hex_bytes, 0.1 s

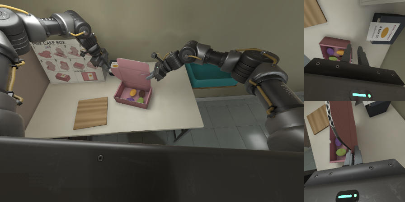R -22 518 469, -67 73 13, 19 0 98, 4. L -289 517 543, 18 98 4, 26 -9 96, 21. Base. Head 3 60. Camera 687, 0 87 50, 100 0 0

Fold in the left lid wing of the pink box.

800800800800800800FF57668668107E17EA804FD4800800800800800
